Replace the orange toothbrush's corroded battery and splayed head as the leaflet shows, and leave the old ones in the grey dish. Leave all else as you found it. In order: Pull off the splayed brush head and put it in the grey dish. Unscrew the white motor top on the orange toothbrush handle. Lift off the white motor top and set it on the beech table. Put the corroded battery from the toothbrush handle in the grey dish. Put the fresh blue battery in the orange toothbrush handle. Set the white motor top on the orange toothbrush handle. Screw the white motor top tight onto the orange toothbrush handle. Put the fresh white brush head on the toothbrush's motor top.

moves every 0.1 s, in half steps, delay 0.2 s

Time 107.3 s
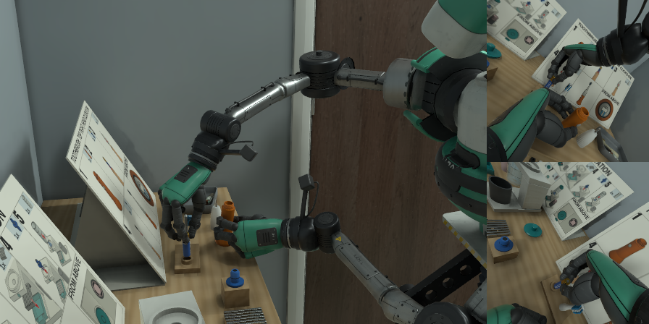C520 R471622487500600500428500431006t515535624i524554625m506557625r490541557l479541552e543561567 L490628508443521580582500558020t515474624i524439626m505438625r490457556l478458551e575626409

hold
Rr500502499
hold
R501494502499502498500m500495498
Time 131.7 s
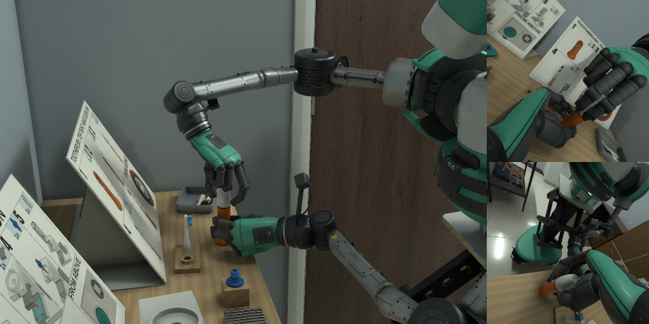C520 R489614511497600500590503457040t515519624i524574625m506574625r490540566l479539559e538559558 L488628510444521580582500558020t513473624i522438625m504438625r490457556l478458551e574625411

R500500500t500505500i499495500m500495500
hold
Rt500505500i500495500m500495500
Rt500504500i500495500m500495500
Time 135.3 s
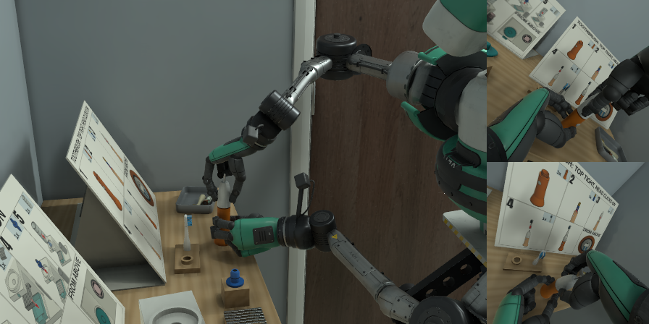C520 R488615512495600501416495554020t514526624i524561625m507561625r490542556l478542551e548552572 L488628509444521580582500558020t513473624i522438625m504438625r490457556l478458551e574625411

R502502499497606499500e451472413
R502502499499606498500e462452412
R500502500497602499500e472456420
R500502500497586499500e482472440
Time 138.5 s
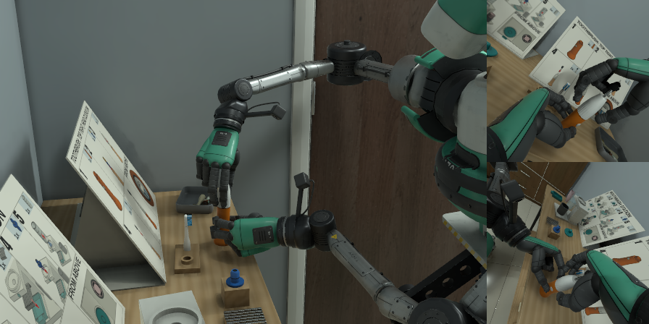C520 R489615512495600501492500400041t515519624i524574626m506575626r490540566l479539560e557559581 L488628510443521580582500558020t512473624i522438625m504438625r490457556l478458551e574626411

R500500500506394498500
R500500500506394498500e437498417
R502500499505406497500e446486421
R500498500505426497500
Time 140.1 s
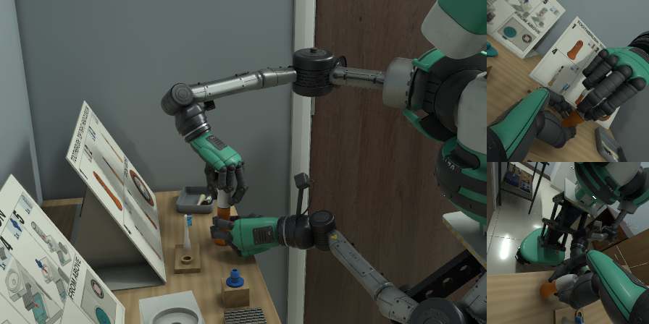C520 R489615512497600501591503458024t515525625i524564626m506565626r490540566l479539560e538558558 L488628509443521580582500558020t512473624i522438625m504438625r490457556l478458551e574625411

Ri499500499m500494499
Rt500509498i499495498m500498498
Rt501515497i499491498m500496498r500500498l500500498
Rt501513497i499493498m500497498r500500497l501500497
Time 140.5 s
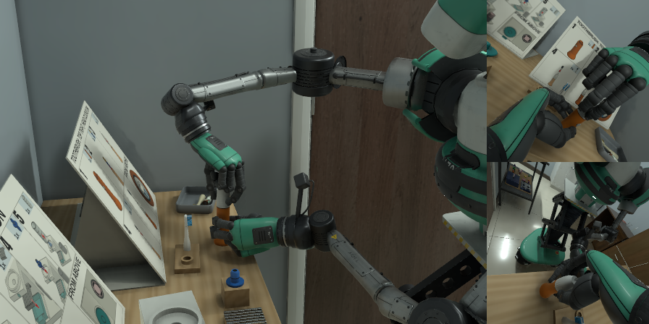C520 R489615512497600501591503458022t515524624i524561625m506561625r490540566l479539560e538558558 L488628510443521580582500558020t513473624i522438625m504438625r490457556l478458551e574625411

Rt501514497i499492498m499495498r500500497
R500500500498516501500r500500497l501500497 L500504500t503462483
R499500498498540501500r500500497
R500500500496568501500r500500497l500500498e532498553
R500500500496588501500t503514497m500494498r500500497l500500498
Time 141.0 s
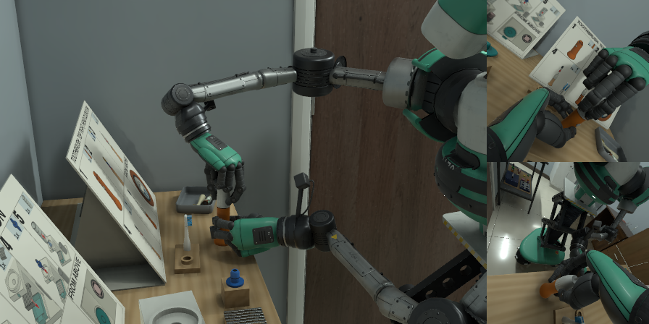C520 R489615512497600501587503451021t514525624i525560626m506561625r490540562l479539556e539559560 L488628509444521580582500558020t513473624i522438625m504438625r490457556l478458551e574625411

R498500501494600502500t504516496i498491497m500494497l500500498
R497500499494602502500t504517496i497490497m500493497r500501498l500501498e566496576
R498500501494604502500t504518495i497489496
R500500500494604502500l500501499
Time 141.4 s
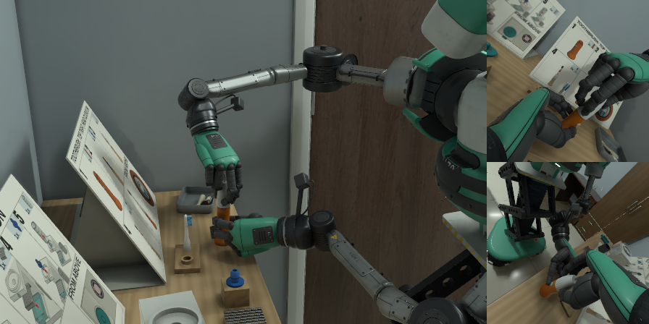C520 R489615511496600501542502409020t514526624i525560626m506560625r490540558l479539553e550558574 L488628510444521580582500558020t513473624i522438625m505438625r490457556l478458551e574625411

R500500500495602503500r499501499l500501499
R500500500495596503500t504518495e558488541
R499500498495592503500
R499500498494588502500r500501499l500501499
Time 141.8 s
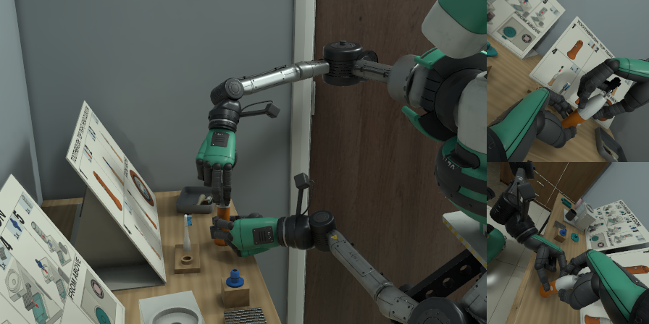C520 R489615512495600501471500404020t514526624i524560626m506560625r490541557l478541552e563557585 L488628510444521580582500558020t513473624i522438625m505438625r490457556l478458551e574625411

R500500500494584502500
R500500500497584502500
R500500500498588501500
R500502500498594501500
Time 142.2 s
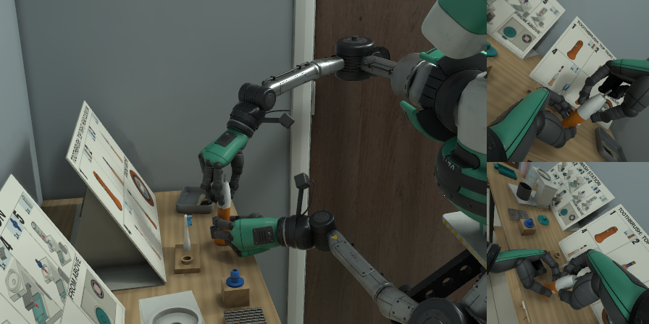C520 R488615512495600500421496438019t514526624i524560626m506560625r490542556l478542551e567555588 L488628509444521580582500558020t513473624i522438625m505438625r490457556l478458551e574625411

R498502501497600502500
R498502501497604502500e437482450
R498502501497604502500t505518495r500501500
R498502501498598501500
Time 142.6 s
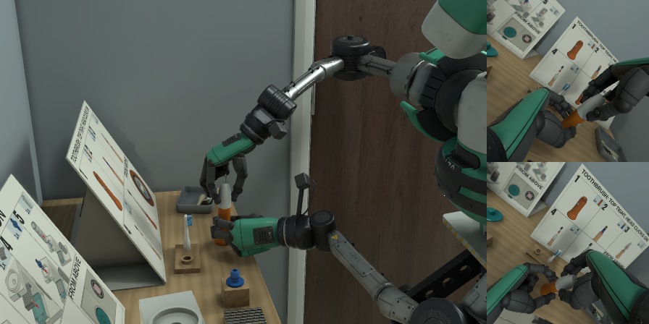C520 R488615512495600501400495501019t514526624i524560626m506561625r490542556l478542551e559554582 L488628509444521580582500558020t513473624i522438625m505438625r490457556l478458551e574625411

R500502500500588500500e437494436
R500502500499576498500
R500502500500566500500
R500502500500562500500e466500455
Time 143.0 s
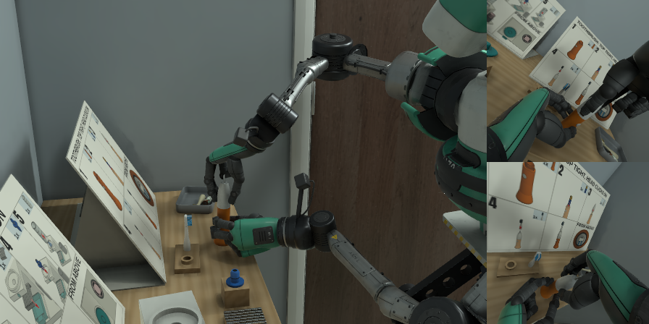C520 R488615512495600502426495567019t513526624i524560626m506561625r490543556l478542551e547552570 L488628509444521580582500558020t513473624i522438625m505438625r490457556l478458551e574626411

R503502501499560498500t507517496i498489496m500492497
R503502501499556498500e474492457
R502502499499552498500t509517496m500491496e478478455
R500502500499548498500e483472459 Lt504462483
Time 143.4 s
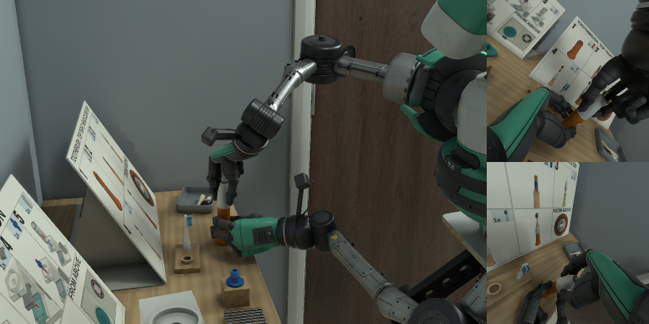C520 R488615512495600502459496591019t511527624i525559625m506562625r490543556l478542551e541552561 L489628510444521580582500557020t512473624i522438625m505438626r490457556l478458551e574625411

R500502500499544498500t510517495i497489496e486478464
R500502500500530500500
R500502500500514500500
Rt512517495m499490496
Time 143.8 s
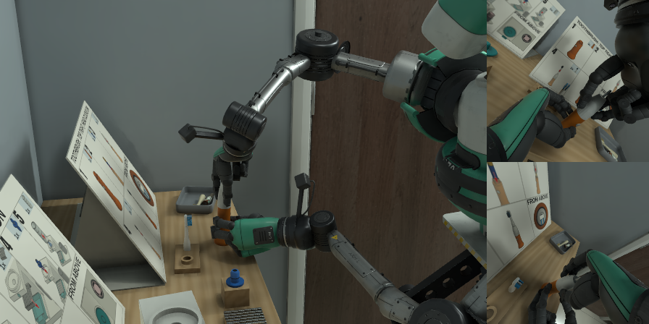C520 R489615512496600503485497599019t511527624i524559625m507562625r490543556l478542551e538548555 L489628510444521580582500557020t512472624i522438625m505437626r490457556l478458551e574626411

hold
hold
R500502500499518498500e497490488
R500502500497540499500e493478471 Lt505463484
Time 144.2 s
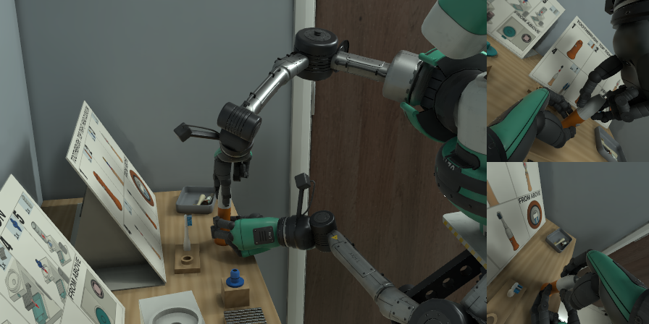C520 R489615512496600503488496599019t512527624i524559625m506562626r490543556l478542551e538548554 L489628510444521580582500557020t512472624i522438625m505437626r490457556l478458551e574626411

R500502500498538501500
R502502499500520500500
Rt498511497i499495498m500489495
R502502499499500498500t492508498i500498499m500493497
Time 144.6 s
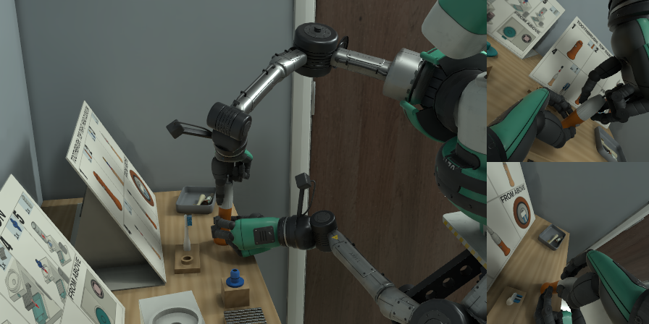C520 R489615513496600503509497600007t525535622i523553623m506560625r490543556l478542551e537545550 L489628509444520580582500557020t512473624i522439625m505437626r490457556l478458551e574625411

Rt494508498 Lt507462484
Rt493504499i500502500m499496498r500500501l500499501
Rt492494501i501512502m500506500r500499502
Rt491483502i501519502m500514500r500499505l501497505
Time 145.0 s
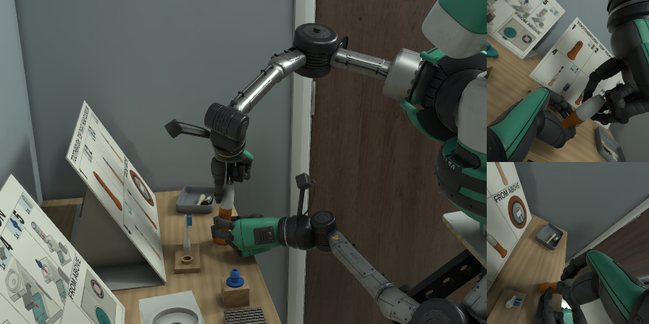C520 R489615512496600503510497599007t524535622i523553623m506561625r490543556l478542551e537545550 L489628509444520580582500558020t512473624i522439625m505438626r490457556l478458551e574625411

Rt491481502i500521502m500515501r500498508l501498505
Rt493483501m500511501
Rt498493500i500506500r500499505l500500502
Rt500499500m500501500l500500502
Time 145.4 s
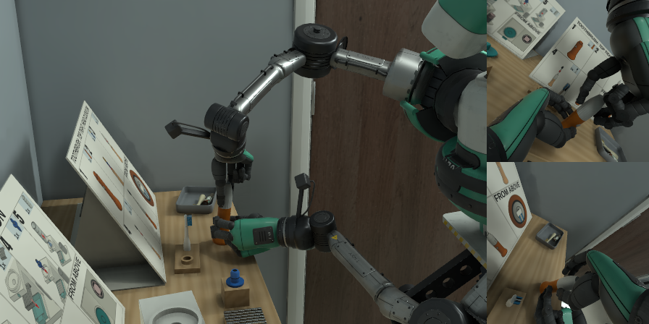C520 R489615512496600503510497600041t516519624i524574626m506575625r490541563l479539556e537545550 L488628509443520580582500558020t513473624i522439625m505438626r490457556l478458551e574625411

hold
Rl501500502
hold
hold
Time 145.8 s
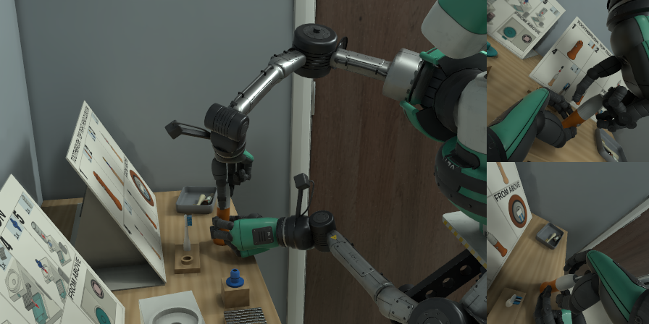C520 R489615512497600503509497600047t515516624i524577625m506577625r490540566l479539559e537545550 L488628509443521580582500558020t513473624i522439625m505438626r490457556l478458551e574625411

R500456500e510458493 Le499500498
R498414501500498500500t500503500i500497500m500497500e521428491
R496396498500482500500t500505500i500495500m500495500e528426499
R494414494502462499500t500505500i500495500m500495500
R486446490502438499500t500501500i500499500m500499500
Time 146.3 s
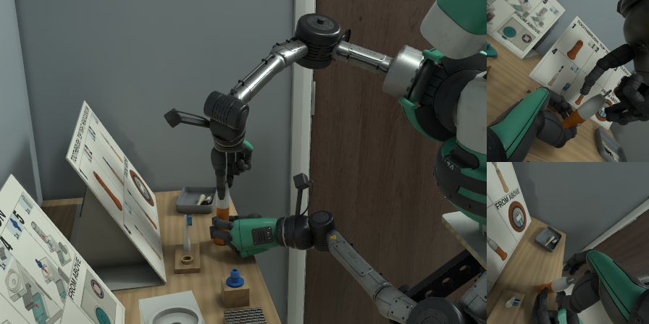C520 R488604512496600503508498600044t515517624i524575625m506576625r490540566l479539559e540535550 L488628509443521580582500558020t513473624i522439625m505438626r490457556l478458551e573625411

R479476485502418496500t500504499i500498499m500498499r500500499
R475496483502406496500t500501500i500499500m500499500e523494540
R475500480503404498500t500502500e527496545
R475502480502404499500t500505500i500497500m500497500r500501498l500500499e529504552
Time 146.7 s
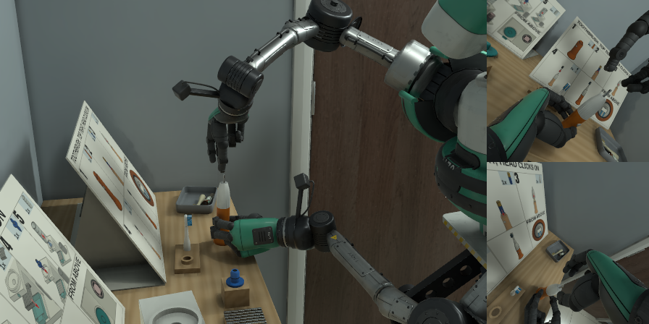C520 R485595510498600502461497592035t515522624i524571625m506572625r490540566l479539559e545531555 L488628509443521580582500558020t514473624i522439625m505439625r490457556l478458551e573625411

R475506480502404499500t500501500i500499500m500499500r500500501l500500501e529514555
R476508482501404497500t500499500i500501500r500500501l500500501e527526556
R476512482501404497500m500501500e526532555
R476514485499404498500i500501500e523532547
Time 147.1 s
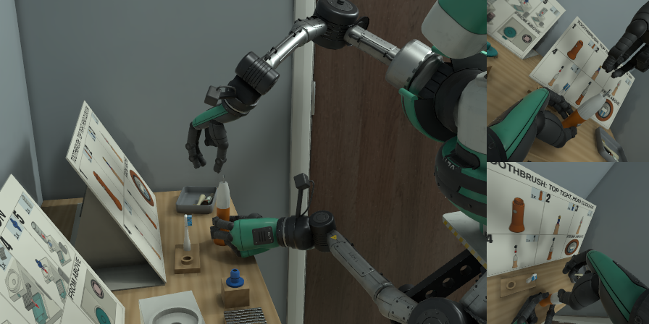C520 R480596506498600503412497547031t515524624i524570625m506570625r490540566l479539559e550533566 L488628509443521580582500558020t514473624i522439625m505439625r490457556l478458551e573625411

R477516484497404499500e519536540
R479518485497404499500e510540530
R480522487499406498500e499540517
R481522489497408499500e491542508
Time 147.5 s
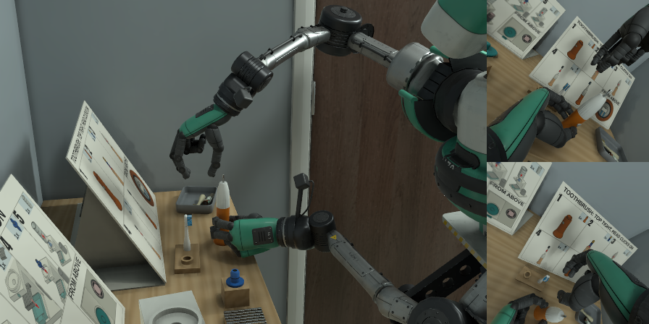C520 R476598502499600502402500480034t515522624i524571625m506571625r490540566l479539560e554540573 L488628509443521580582500558020t514473624i522439625m505439625r490457556l478458551e573625411

R483524489497410499500e482550498
R486526493497410499500e470562486
R488530493499408498500
R490530495499406498500
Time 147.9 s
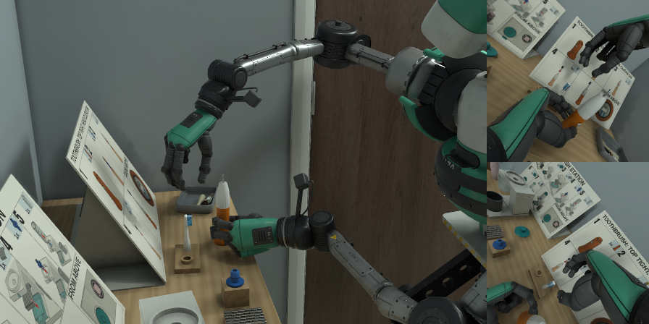C520 R472604500499600502441501420034t515522624i524571625m506571625r490540566l479539560e550550573 L488628509443521580582500558020t514473624i522439625m505439625r490457556l478458551e573625411

R491532494499404498500
R495532496499402498500
R496532498499406498500e448526405
R499522498497434499500
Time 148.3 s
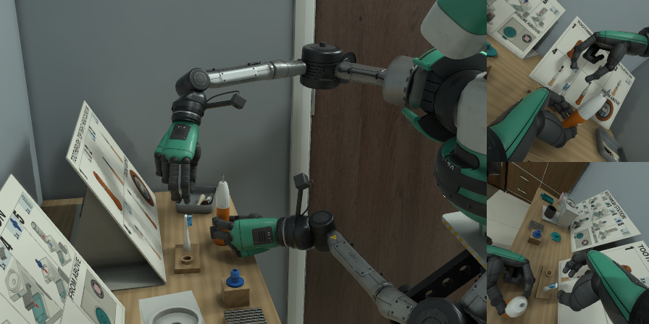C520 R471609499500600501496501400034t515522624i524571625m506571625r490540566l479539560e540560561 L488628509443521580582500558020t514473624i522439625m505439625r490457556l478458551e573625411

Lt504461482i498521490
R501502502501494502500
hold
R500502500
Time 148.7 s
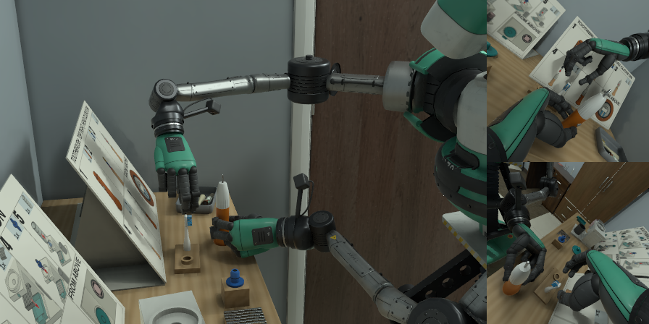C520 R470613498500600499533499406034t515522624i524571625m506571625r490540566l479539560e535562552 L488628509443521580582500558020t514473624i521439625m505439625r490457556l478458551e573625411

R497524499
R497554502
R498574504
R497576502
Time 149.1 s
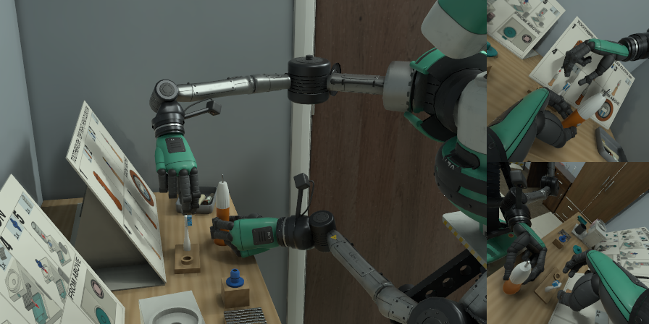C520 R470616498500600500533500406034t515522624i524571625m506571625r490540566l479539560e535564551 L488628509443521580582500558019t513473624i520439625m505439625r490457556l478458551e573625411

R498570501
R500562500e495522489
R500542500
R500520500
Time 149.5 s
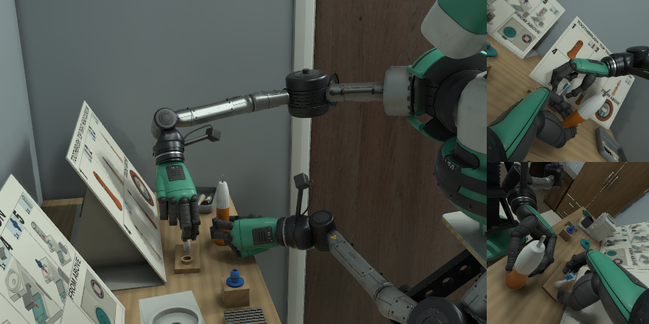C520 R470631499500600500533500406034t515522624i524571625m506571625r490540566l479539560e535571549 L488628509443521580582500558019t513473624i520439625m505439625r490457556l478458551e573625411

R500506500
hold
hold
Rt500501500i500499500m500498500
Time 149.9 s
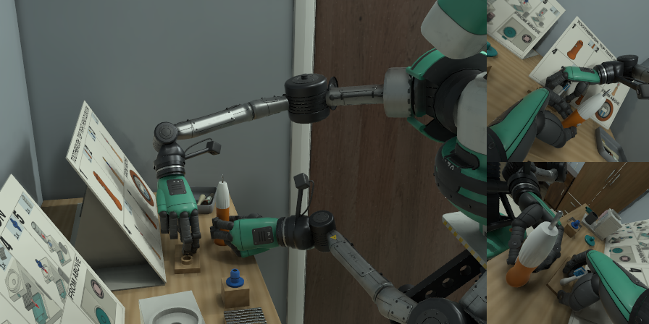C520 R470636499500600500533500406034t515522624i524571625m506571625r490540566l479539560e534571548 L488628509443521580582500558019t513473624i520439625m505439625r490457556l478458551e573625411

Rt500504500i500495500m500495500
Lt503461483
Rt500504500i500495500m500495500
Rt500504500i500495500m500495500
Ri500495500m500495500
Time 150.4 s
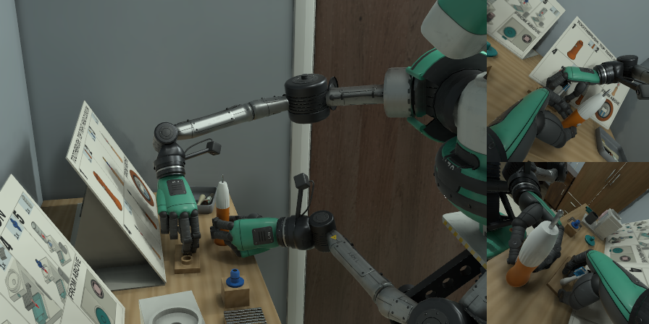C520 R470635499500600500533500406026t515526624i524567625m506566625r490540566l479539560e534571548 L488628509443521580582500558019t513473624i520439625m505439625r490457556l478458551e573625411

Rt500504500i500495500m500495500
Rt500504500i500495500m500495500
Rt500504500i500495500m500495500
Rt500504500i500495500m500495500
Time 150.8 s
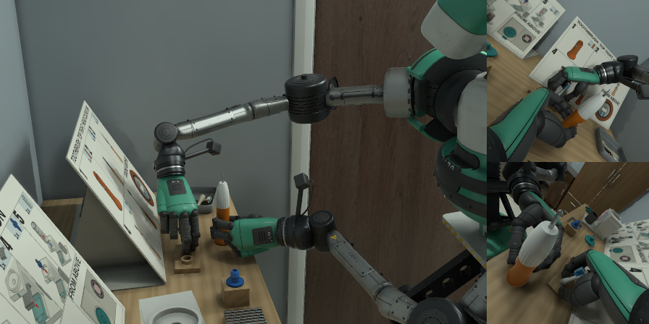C520 R470635499500600500533500406016t515530624i524561625m506560625r490540566l479539560e534571548 L488628509443521580582500558019t513473624i520439625m505439625r490457556l478458551e573625411

Rt500504500i500495500m500495500
Rt500504500i500494500m500495500
Rt500503499i499498499m500499499
Rt500507498i499497498m500498498r500500498l500500498
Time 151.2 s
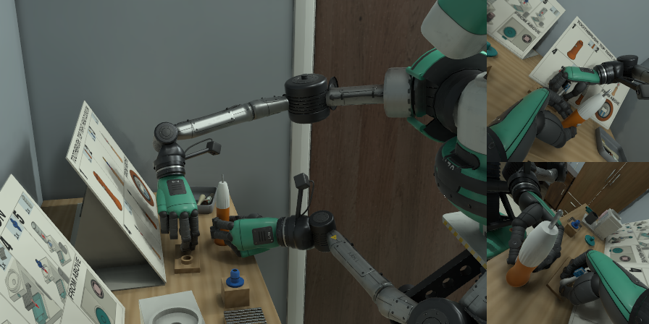C520 R470635499500600500533500406007t515533625i524555626m506555626r490540566l479539560e534571548 L488628509443521580582500558019t513473624i520439625m505439625r490457556l478458551e573625411

Rt501512496i498496498m500496497r500500497
Ri499495498l501500497
Rt501511497i499494498m500494498r500500497l501501497
Rr500500497
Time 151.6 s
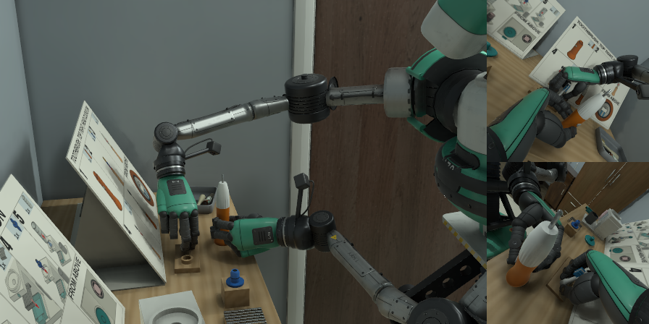C520 R470635499500600500533500406005t515535624i524556626m506555625r490540564l479539558e534571549 L488628510443521580582500558019t513473624i520439625m505439625r490457556l478458551e573625411

Rr500500497l500500498
Ri498494498r500500497l500500498
R500496500
R500490500r500501497l500501498
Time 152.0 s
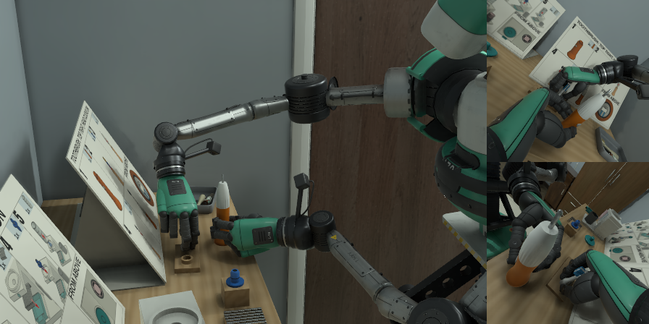C520 R470635499500600500533500406005t515535624i524555625m507554626r490540561l479540555e534571548 L488628509443521580582500558019t513473624i520439625m505439625r490457556l478458551e573625411

R500482500
R500476500
R500468500r499501498l500501498
R500462500
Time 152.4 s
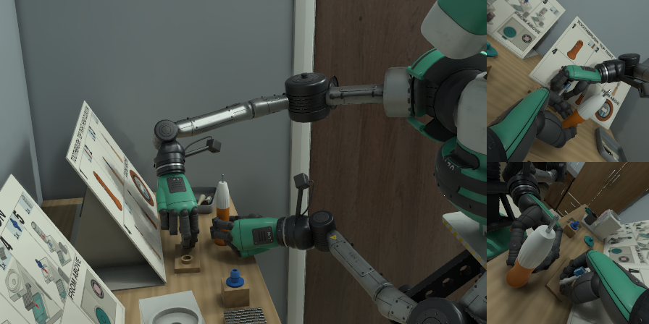C520 R470633499500600500533500406005t515535624i524555626m507554626r491541558l479541553e535570549 L488628509443521580582500558019t513473624i520439625m505439625r490457556l478458551e573625411

R500470500
Rt502511497r500502499 Lt502461483i500521491
hold
hold
